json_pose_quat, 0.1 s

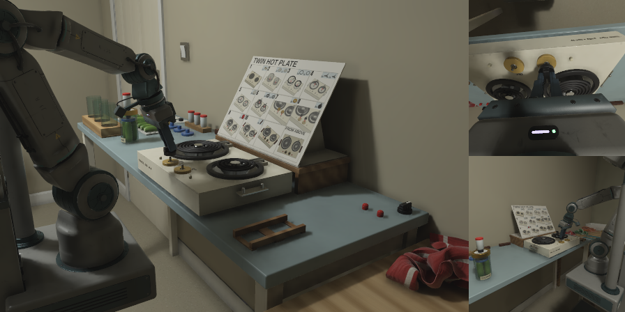R 307 96 119, 34 1 -94, -4 100 -1, 11. Base. Camera -83 -899 412, 49 82 -29, 86 -51 0
{"arm": {"position": [0.307, 0.096, 0.119], "rotation": [0.171, -0.019, 0.985, 0.000], "gripper": 0.011}, "base": [0.000, 0.000, 0.000]}

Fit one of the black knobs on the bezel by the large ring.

{"arm": {"position": [0.307, 0.096, 0.115], "gripper": 0.000}}
